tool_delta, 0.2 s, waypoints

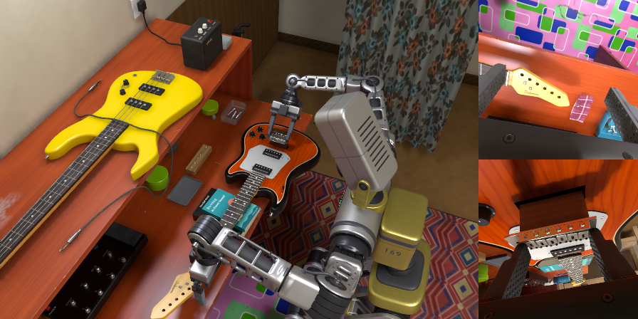R 120 1257 1305, -29 75 -59, 89 -1 -45, 65. L -97 1047 570, 0 100 0, -39 0 -92, 110. Base. Camera 1368, -2 73 68, 100 3 0

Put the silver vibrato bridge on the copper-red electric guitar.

R506500507501499499490 L500500500 B500500500
